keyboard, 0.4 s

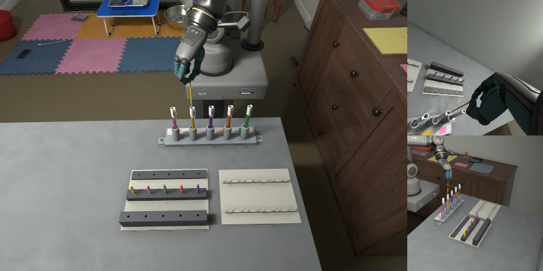R -41 374 453, -8 99 -8, -63 -12 -77, 0, tips 15 32 90, 16 44 92, 6 36 59. Base. Camera 602, -1 79 62, 100 2 0

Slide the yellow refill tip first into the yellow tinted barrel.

> d1 f1 s1
